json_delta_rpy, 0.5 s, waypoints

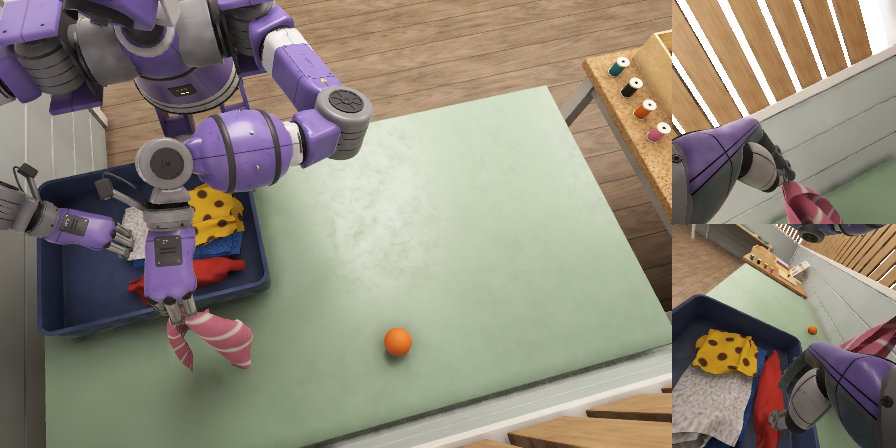R 374 -183 178, 0 0 -100, 34 94 1, 31, tips 15 24 124, 21 70 125, 4 70 125, -13 70 121. L 598 -30 372, 35 -20 -91, -93 1 -36, 0, tips 12 -47 123, 21 -44 124, 3 -51 126, -13 -47 122. Base. Camera 779 174 1040, -36 10 -93, 25 97 1

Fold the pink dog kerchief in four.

{"right": {"position": {"x": 0.1, "y": 0.1, "z": 0.0}, "thumb": {"thumb_x": 0.0, "thumb_y": 0.1, "thumb_z": 0.0}, "index": {"index_x": 0.2, "index_y": 0.5, "index_z": 0.2}, "middle": {"middle_x": -0.3, "middle_y": 0.5, "middle_z": 0.3}, "ring": {"ring_x": -0.1, "ring_y": -0.1, "ring_z": -0.1}}, "left": {"position": {"x": -0.1, "y": 0.0, "z": 0.0}, "thumb": {"thumb_x": 6.8, "thumb_y": -24.4, "thumb_z": -12.4}, "index": {"index_x": -2.2, "index_y": 13.8, "index_z": -6.6}, "middle": {"middle_x": 1.4, "middle_y": 9.9, "middle_z": -5.5}}, "base": {"forward": -0.1, "left": 0.1, "turn_left": 0.0}}
